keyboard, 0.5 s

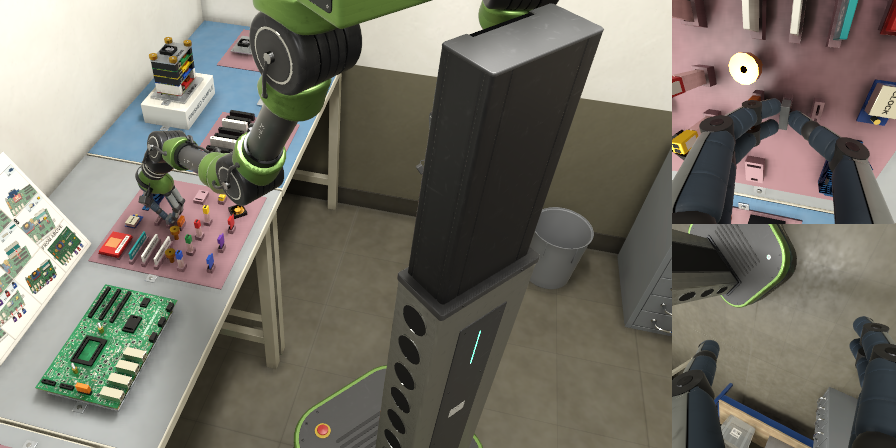R 332 1200 1316, 0 95 -32, -10 31 94, 126, tips 0 -75 146, 12 74 147, -12 74 147. L -409 1111 1167, 13 99 -2, -96 13 24, 7, tips 0 12 146, 12 -11 147, -12 -12 146. Base. Camera 2000, 1 70 72, 100 -2 0

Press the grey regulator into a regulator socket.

L> a2 r15 s5 q1 x7 thumb 0 -25 -16 index 0 18 -11 middle 0 20 -10
